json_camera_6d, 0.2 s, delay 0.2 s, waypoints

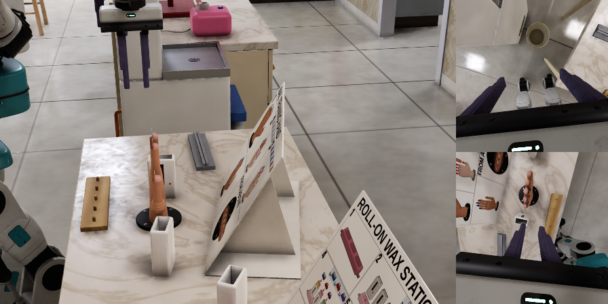R -200 -153 1518, 2 91 41, -99 7 -11, 30. L -347 -373 2077, 1 91 42, 59 33 -74, 128. Base. Camera 802, -1 -91 -42
{"right": {"position": [-0.200, -0.153, 1.518], "rotation": [0.128, 0.404, -0.906, -0.992, 0.071, -0.108], "gripper": 0.030}, "left": {"position": [-0.347, -0.373, 2.077], "rotation": [0.809, -0.254, 0.529, 0.587, 0.332, -0.738], "gripper": 0.128}, "base": [0.000, 0.000, 0.000]}

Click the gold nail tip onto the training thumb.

{"right": {"position": [-0.216, -0.150, 1.578], "rotation": [0.137, 0.414, -0.900, -0.990, 0.071, -0.119], "gripper": 0.030}, "left": {"position": [-0.347, -0.372, 2.077], "rotation": [0.809, -0.255, 0.529, 0.587, 0.332, -0.738], "gripper": 0.128}, "base": [0.000, 0.000, 0.000]}
